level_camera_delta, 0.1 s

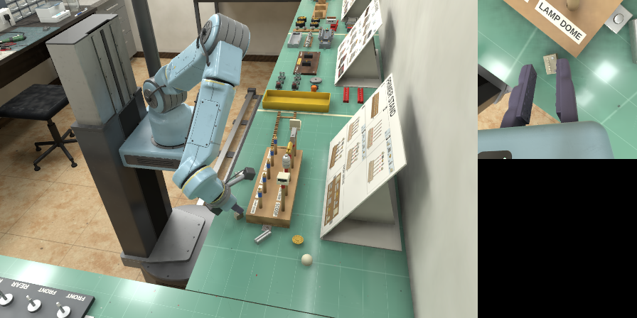R -52 698 687, 44 85 29, 56 0 -83, 24. Base. Camera 743, -4 61 79, 100 7 0

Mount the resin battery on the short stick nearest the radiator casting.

R499516500500500500500 B500500500
